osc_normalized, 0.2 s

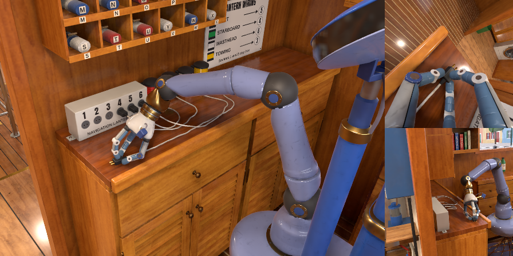R 505 315 19, 11 63 -77, 92 22 31, 15, tips 0 -18 145, 9 5 142, -15 11 146. Base. Camera -248 764 691, 59 -59 -55, -68 -73 4

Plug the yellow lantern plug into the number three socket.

[0.000, 0.000, 0.000, 0.000, 0.000, 0.000, 1.00, 0.000, 0.014, -0.004, 0.000, 0.000, 0.000, 0.011, -0.009, -0.004, 0.000, 0.000, 0.000]
